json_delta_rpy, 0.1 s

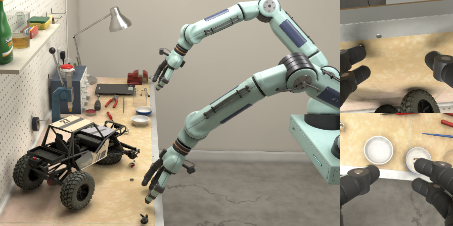R 785 -379 198, 49 -10 -87, 3 -99 13, 45, tips 0 -35 177, 15 33 178, -15 33 178. L 831 321 36, 53 3 -85, 1 100 4, 78, tips 0 51 177, 15 -50 178, -15 -49 178. Camera 874 1725 860, -7 -93 -36, -100 5 4

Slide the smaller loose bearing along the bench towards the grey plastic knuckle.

{"right": {"position": {"x": 0.0, "y": -0.1, "z": 0.0}}, "left": {"position": {"x": -0.4, "y": 5.3, "z": 0.1}}}
